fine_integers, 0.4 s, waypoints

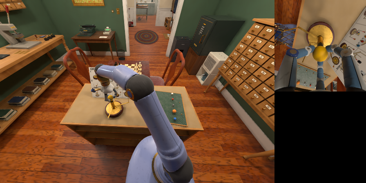R 454 391 181, -1 1 -100, 100 -8 -1, 34, tips 0 -25 146, 21 12 145, -23 13 145. Base. Camera 19 156 740, 68 4 -74, 6 -100 0
45431,39057,18055,-23008,-21190,26,3438,0,-2483,14582,2113,1245,14549,-2254,1336,14521,0,0,0

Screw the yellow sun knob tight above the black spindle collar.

45606,38901,17818,-30086,-8644,30,1945,0,-171,13466,-588,-279,12955,425,-317,12919,3,-12,-1
